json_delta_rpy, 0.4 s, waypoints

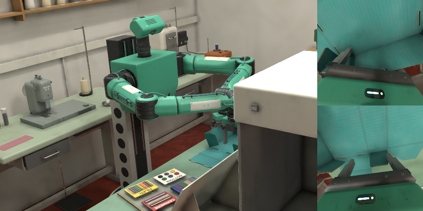R 701 -138 860, -1 0 -100, 100 -8 -1, 100. L 553 12 813, 2 1 -100, -59 -80 -2, 110. Base. Camera 1627 -1588 1650, -65 69 -32, 74 66 -8

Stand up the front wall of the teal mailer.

{"right": {"position": {"x": -44.5, "y": 3.8, "z": 26.0}, "rotation": {"roll": 0.2, "pitch": 2.5, "yaw": -0.1}}, "left": {"position": {"x": 0.9, "y": 0.0, "z": -9.1}, "rotation": {"roll": -1.2, "pitch": 0.9, "yaw": 0.2}}, "base": {"forward": -0.1, "left": 0.0, "turn_left": 0.0}}
